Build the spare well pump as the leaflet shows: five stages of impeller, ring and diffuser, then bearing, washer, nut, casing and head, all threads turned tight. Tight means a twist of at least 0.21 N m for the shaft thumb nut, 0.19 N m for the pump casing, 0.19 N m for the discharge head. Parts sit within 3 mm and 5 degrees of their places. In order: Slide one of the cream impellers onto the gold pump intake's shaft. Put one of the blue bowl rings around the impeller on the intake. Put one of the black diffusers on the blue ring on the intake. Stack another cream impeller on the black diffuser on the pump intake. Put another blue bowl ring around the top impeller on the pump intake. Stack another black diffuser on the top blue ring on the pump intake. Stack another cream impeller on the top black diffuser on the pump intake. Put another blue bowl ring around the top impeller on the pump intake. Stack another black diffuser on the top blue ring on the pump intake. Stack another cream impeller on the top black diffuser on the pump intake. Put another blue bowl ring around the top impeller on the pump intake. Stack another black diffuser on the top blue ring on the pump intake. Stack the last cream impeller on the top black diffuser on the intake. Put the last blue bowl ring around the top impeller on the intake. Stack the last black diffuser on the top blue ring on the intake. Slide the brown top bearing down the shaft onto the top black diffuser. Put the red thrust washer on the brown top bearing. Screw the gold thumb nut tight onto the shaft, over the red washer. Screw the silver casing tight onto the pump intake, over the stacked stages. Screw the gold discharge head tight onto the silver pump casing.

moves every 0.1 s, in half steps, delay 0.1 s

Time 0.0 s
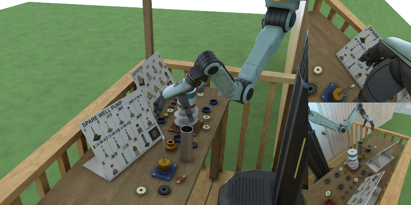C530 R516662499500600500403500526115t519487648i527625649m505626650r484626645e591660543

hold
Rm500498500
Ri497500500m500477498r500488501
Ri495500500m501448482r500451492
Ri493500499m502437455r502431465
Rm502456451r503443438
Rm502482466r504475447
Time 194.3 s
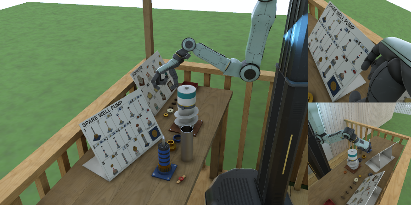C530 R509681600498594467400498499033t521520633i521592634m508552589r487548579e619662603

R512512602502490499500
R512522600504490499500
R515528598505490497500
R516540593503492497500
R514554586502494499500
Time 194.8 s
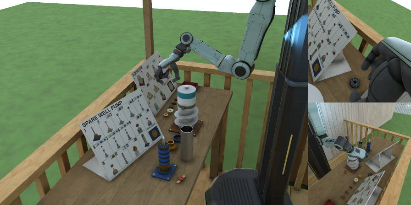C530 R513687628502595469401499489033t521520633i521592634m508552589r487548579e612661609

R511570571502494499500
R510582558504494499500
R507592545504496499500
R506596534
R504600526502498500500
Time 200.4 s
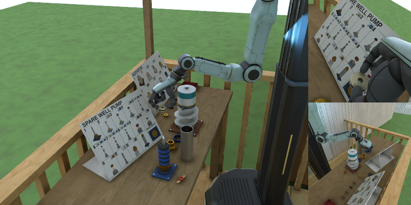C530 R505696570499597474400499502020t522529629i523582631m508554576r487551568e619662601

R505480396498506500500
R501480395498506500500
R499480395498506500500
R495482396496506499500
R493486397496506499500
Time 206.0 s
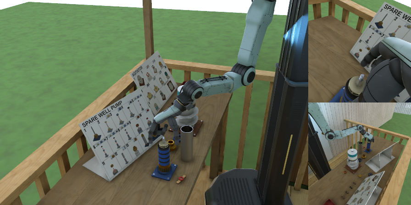C530 R504701515495594466401499512064t520499649i520612650m508552589r487548580e605659587

R497456555513502497500t500510500i500489500
R497498580517502496500t500504500i500494500
R498532590517502496500t500503500i500496500
R504552592517502496500t500502500
R513558590519502497500t500503500
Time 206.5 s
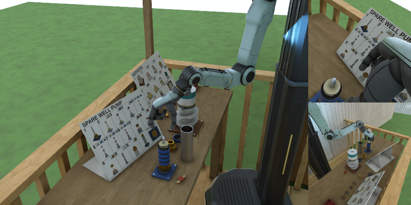C530 R503693530496597476401500513046t520511649i520599650m508552589r487548580e607660590

R520558585519502499500t500501500i500497500
R527558583519504499500t500505500i500493500m500500498r500500498
R536556581519504497500t499500500i499500500m500500501r500500499
R542556578519502497500t500501500m500500501r500500501
R547556576519502499500i500504500r500500501
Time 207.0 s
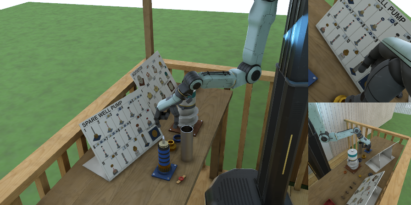C530 R511711557499600495401500516040t519515649i519595650m508552589r487548579e620662599

R553558571519502497500
R551566562517504498500
R541576549513502497500
R527572531509500498500
R511556513
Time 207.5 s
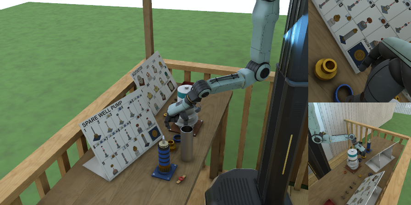C530 R523727573502600508402500517041t520515649i520597650m508552590r487548580e630662604

R503536503
R500514500
hold
hold
R500508500
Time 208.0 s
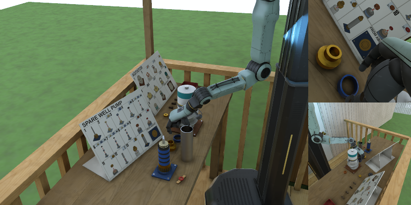C530 R524736575502599510402500517041t520515649i520597650m508552590r487548580e631662604

R500520500
R499528498
R499528498
R500522500
R500516500
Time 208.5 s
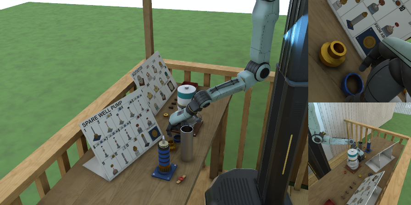C530 R524742575502599510402500517041t520515649i520597650m508552590r487548580e629662604

R500508500
hold
hold
Rt500504500i500497500
Rt500505500i500495500
Rt500505500i500495500
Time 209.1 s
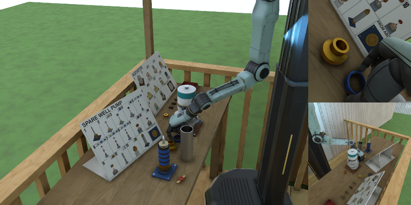C530 R524743575502599510402500517037t520518649i520595650m508552590r487548580e629662603

Rt500504500i500495500
Rt500504500i500495500
Rt500504500i500495500
Rt500502499i500498500
Rt501507499i501494499m500500498r500500498
Rt501511498i502489498m500499496r500500496
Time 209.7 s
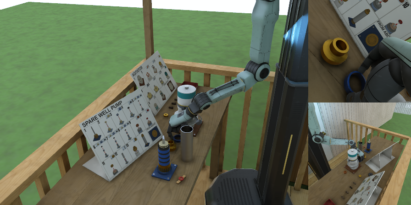C530 R524743575502599510402500517031t519521649i520590650m508552590r487548580e629662603

Rt501512498i502488498
R500494500t501514498i501488498m500500496r500500496
R500484500m500500496r500500497
R499464498m500500496r500500497
R497438495m500500496r500501497
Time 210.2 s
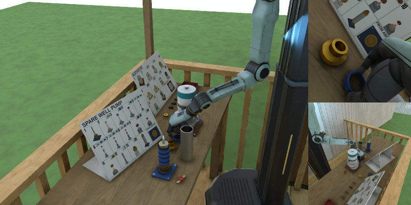C530 R524741575502600510402500517029t520522649i520589650m508552584r487548574e629662604

R492418484
R487412468m500500496r500501497
R479416452500498498500
R468426437m500501497r500501497
R464434427500496498500
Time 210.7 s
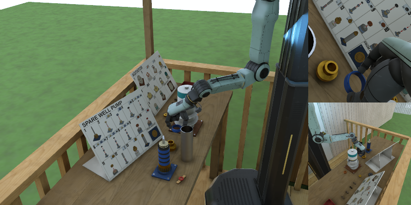C530 R521719567501600510401500517029t520523649i520589650m508552577r487550570e624662601

R462436422
R461438424500496500500m500501499r500502499
R461438424
R463440423500496500500
R466440421
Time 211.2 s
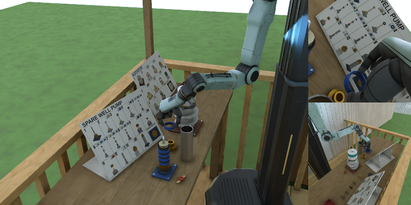C530 R511703548501599510401499514030t520523649i520589650m508554576r487552567e610660591

R473440419498496500500
R482440415
R489448413500496500500
R492460409500496500500
R495498427
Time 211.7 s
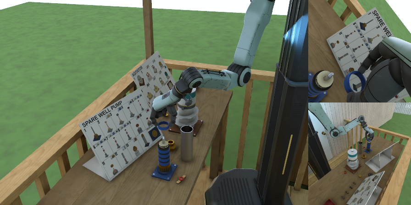C530 R505687525501599510401500511030t520523649i520589650m508554575r487552567e596654576

R498550458498498500500
R499576487
R500562500
R501538504
hold
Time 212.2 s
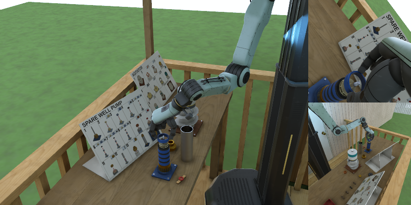C530 R504697514501599510400500509030t520523649i520589650m508554575r487552567e594652570

hold
hold
R500510500
R502518500
R501520502
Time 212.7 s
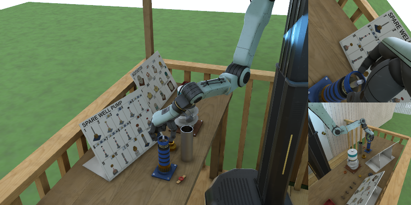C530 R504700514501600510400500509030t520523649i520589650m508554575r487552567e594652571

R501518502
R500516500
R500512500
R500506500
hold
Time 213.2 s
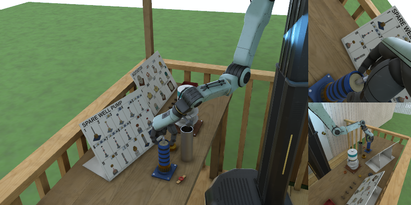C530 R504705515501600510400500509030t520523649i520589650m508554575r487552567e595653572

hold
Rt500511498i501490499
Rt499502501i500501502m500500502r500499501
Rt500489502i500518502m500499507r500498504
Rt501476501i500527500m500499510r500499506
Rt500467498i500529497m500499510r500500508
Rm500498506r500499507
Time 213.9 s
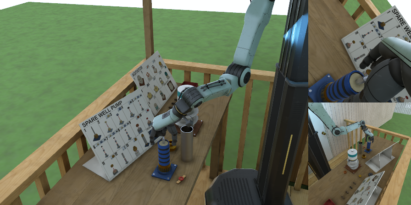C530 R504705515501600510400500509058t520505651i519612651m508552583r487551572e595653572

Ri501508498m500499505r500498505
Ri500503499m500501504r500498504
Rm500501505r500499502
R500498498t500507501i499496501m500502504
R499482498t500510501i500492502
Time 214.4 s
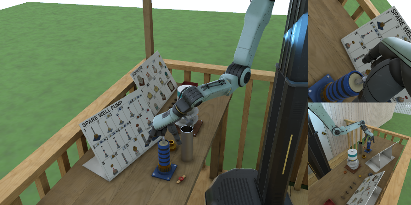C530 R504704515500600509400500509081t519488648i519625648m508551587r487548580e595653572

R496454499t500512500i500490501
R497420503t500511500i500490500
R495414528500496498500t500510500i500491500
R488430563500490498500t500509500i500491500
R480454590500488500500t500510494i500490497
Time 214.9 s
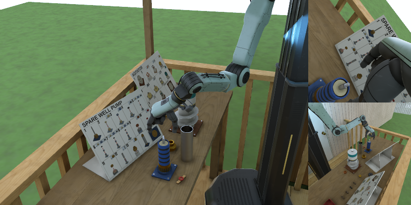C530 R503688518501600509400500507056t519506649i519609650m508553590r487548580e594653572

R474474603498486500500t501511487i500489491
R475486607498484500500t501509486i500493491
R477486608498484500500i501496492
R478484604498484500500i501497494
R478482604498484500500t499500499i501499496
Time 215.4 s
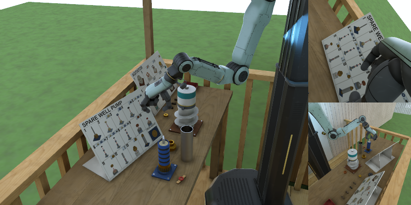C530 R497681547499600507400500492034t521520634i520594639m508553590r487548580e597657585

R480480606498484500500t500500499i500499496
R478476606498484500500i500499498
R478472604498484500500
R481470602498482500500
R481466600498482500500
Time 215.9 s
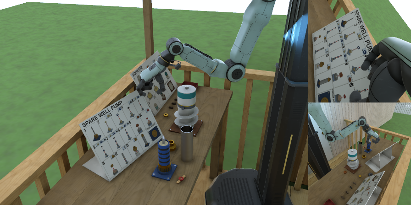C530 R491674575499600504403500476033t521521633i521592634m508553590r487548580e595658596

R479464600498484500500
R480460598499484498500
R480458598499484498500
R480472596499486498500
R481502592499486498500
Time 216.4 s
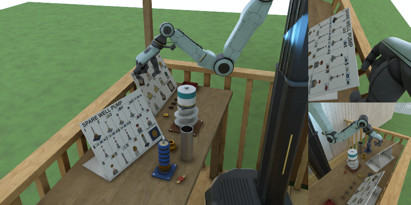C530 R485664605499600502409500459033t521520633i521592634m508553590r487548580e583653609

R483538578498488500500
R488574557498492500500
R493596537500496500500
R496606524502496500500
R496608516
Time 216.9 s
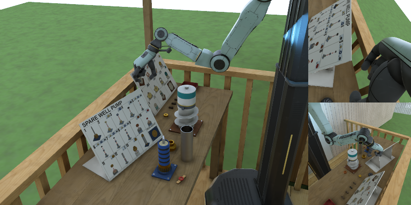C530 R482681619500600500412500452033t521520633i521592634m508553590r487548580e583652614

R497610512
R498608510500500502500
R500608506
R501610504
R501610502502500500500
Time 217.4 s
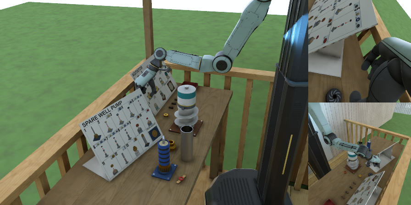C530 R481710623501600499413500451033t521520633i521592634m508553590r487548580e586654615

R500608500
R500606500501500502500
R500590500
R500566498
R500538498
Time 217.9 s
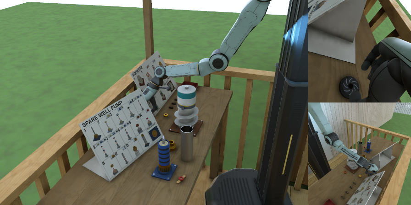C530 R481738623501600499413500451033t521520633i521592634m508553590r487548580e582651616

R502516499
hold
hold
R498508500
R498516500
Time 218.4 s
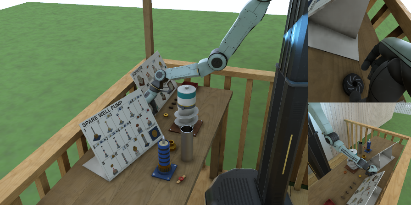C530 R481742623500600500413500451033t521520633i521592634m508553590r487548580e580650617

R498522500
R498524500
R498520500
R500514500
hold
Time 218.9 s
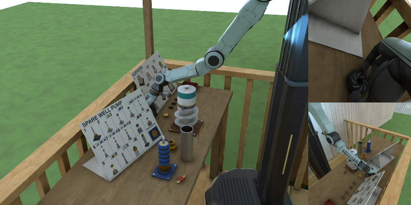C530 R481747623500600500413500451033t521520633i521592634m508553590r487548580e576648618

hold
hold
R500502500t501503496i501497496
Rt501504496i501495496
R500502500t501504497
